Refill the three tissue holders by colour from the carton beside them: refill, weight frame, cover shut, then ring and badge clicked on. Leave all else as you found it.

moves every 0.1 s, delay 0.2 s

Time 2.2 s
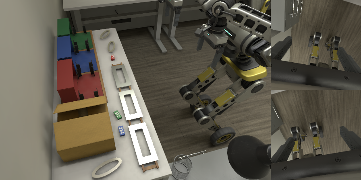C547 R548633506500600500473500596110e571591573 L573628415500600500473500596110e630587373

hold
R500498500 L500498500
R500493500e500493500 L500493500e500493500
R500486500e500485500 L500486500e500485500
R500479500e500480500 L500479500e500480500
R500475500e500478499 L500475500e500478501
R500476500e500478499 L500476500e500478501
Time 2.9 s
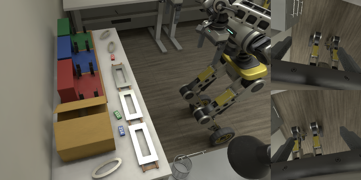C547 R548628506500600500473500596110e572588573 L573624415500600500473500596110e630584373

R500479500e500479500 L500479500e500480500
R500479500e500480500 L500479500e500480500
R500479500e500480500 L500480500e500480500
R500481500e500480500 L500481500e500480500
R500482500e500480500 L500482500e500480500
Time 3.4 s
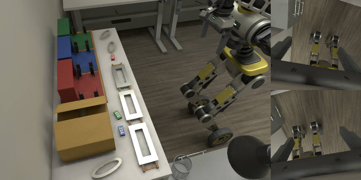C547 R548614506500600500473500596110e572574572 L573609415500600500473500596110e630570374

R500480500e500480500 L500480500e500480500
R500480500e500480500 L500480500e500480500
R500481500e500480500 L500481500e500480500
R500484500e499481501 L500484500e500481499
R500490500e499486501 L500490500e500486498
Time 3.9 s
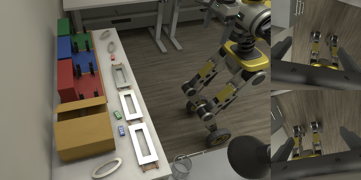C547 R548604506500600500473500596110e572565572 L573600415500600500473500596110e630561374

hold
hold
hold
hold
hold
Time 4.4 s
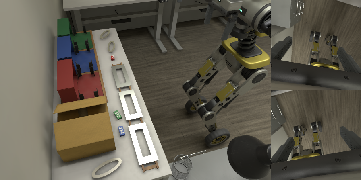C547 R548601506500600500473500596110e571559573 L573596415500600500473500596110e630555373

hold
R501500498499500499500
R503501494497501498500
R505502489494503497500
R508502485491505495500e501501502
R510502480488506492500e501501503
R512500475486507490500e500502503
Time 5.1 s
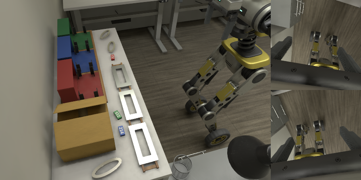C547 R549601503503600495475505597110e571559573 L573596415500600500473500596110e630555373

R513497472484509488500e499504503
R514494468481512486500e500505505
R514489465480515484500e500505505
R512483463479517481500e499506505
R509478463478519478500e499507505
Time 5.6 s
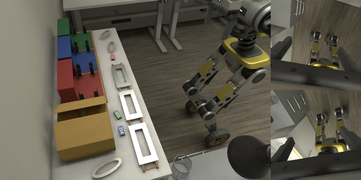C547 R556600489519592465495536593110e571561574 L573596415500600500473500596110e630555373

R503472464478522475500e499507506
R496467466478524472500e499507506
R487464469477526469500e500507506
R477462474478528466500e500508506
R467463481479530463500e499508506
